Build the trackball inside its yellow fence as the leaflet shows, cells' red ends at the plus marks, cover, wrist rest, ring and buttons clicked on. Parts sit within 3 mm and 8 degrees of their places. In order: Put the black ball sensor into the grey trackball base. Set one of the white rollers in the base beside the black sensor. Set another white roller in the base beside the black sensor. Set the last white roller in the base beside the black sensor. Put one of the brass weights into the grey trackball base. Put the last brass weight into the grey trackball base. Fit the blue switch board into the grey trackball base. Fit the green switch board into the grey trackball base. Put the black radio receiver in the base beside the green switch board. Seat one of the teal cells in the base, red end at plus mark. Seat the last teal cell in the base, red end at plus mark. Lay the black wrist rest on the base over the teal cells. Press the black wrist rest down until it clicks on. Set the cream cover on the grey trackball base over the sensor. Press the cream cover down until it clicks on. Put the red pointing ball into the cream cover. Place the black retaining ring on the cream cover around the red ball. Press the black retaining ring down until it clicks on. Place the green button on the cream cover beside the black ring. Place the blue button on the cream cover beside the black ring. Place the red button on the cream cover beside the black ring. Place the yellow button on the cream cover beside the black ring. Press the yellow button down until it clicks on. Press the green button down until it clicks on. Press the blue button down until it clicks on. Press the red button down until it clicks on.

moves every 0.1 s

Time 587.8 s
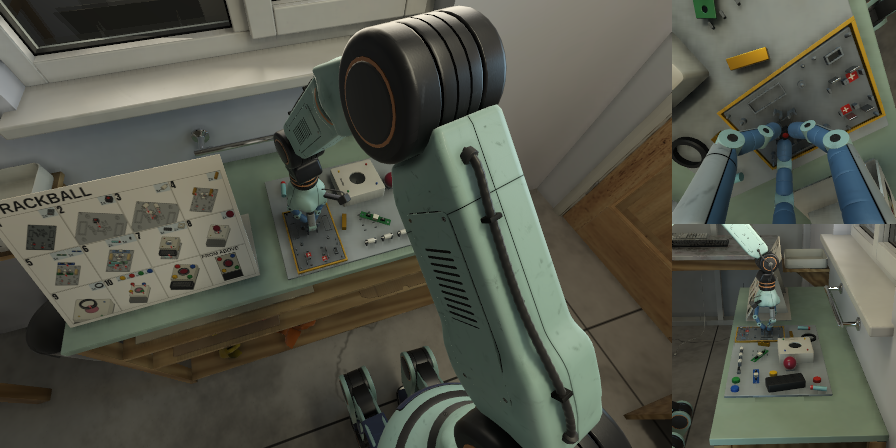C557 R486662360500600500429500430011t500487646i512507646m488507646e521538310 E483557

R500510500
R500509500
R500506500
R500503500
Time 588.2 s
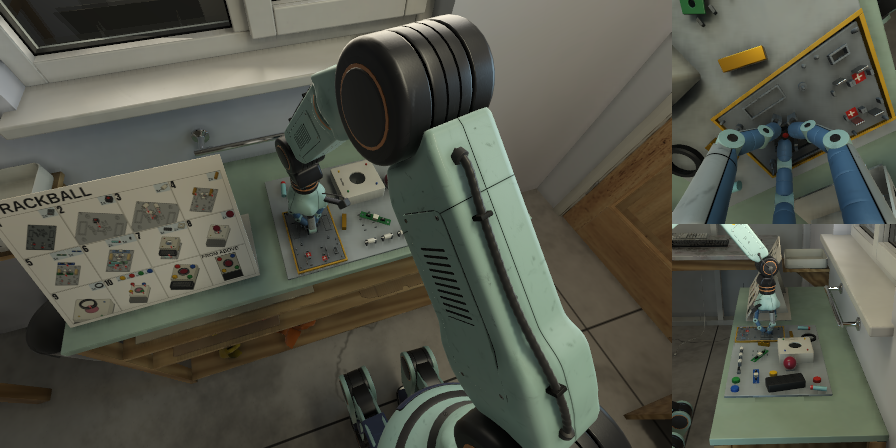C557 R486665360500600500428500430011t500487646i512507646m488508646e520540312 E483557

hold
hold
Rt500503499i494498497m505496497
hold
hold
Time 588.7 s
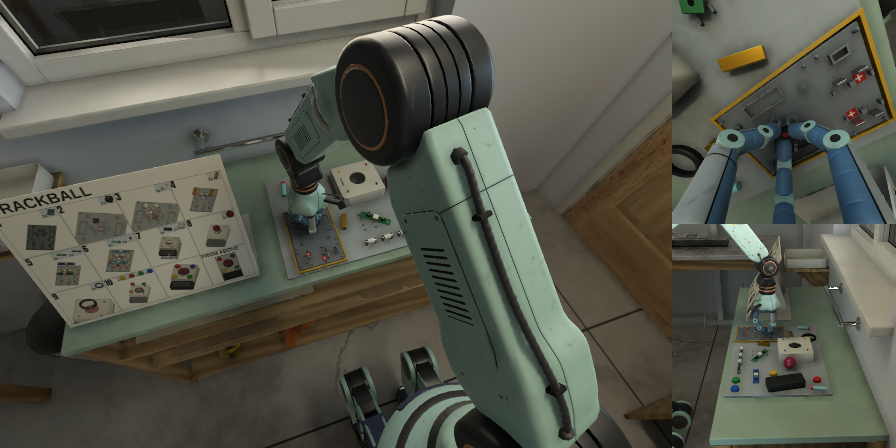C557 R486665360500600500428500430011t500487647i512507646m488507646e520540312 E483557

R500499500
hold
R501499500
R501500500
